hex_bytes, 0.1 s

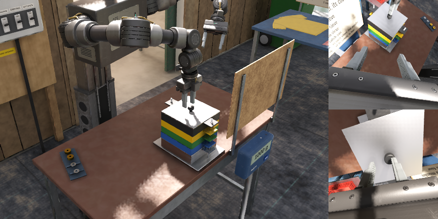R 110 791 1251, 1 100 0, 72 -1 70, 38. L 231 650 1532, -22 71 -67, -95 0 31, 71. Base. Camera 1049, 0 55 83, 100 -1 0

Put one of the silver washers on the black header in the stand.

800800800800800800A788008008008008008005AC800800800
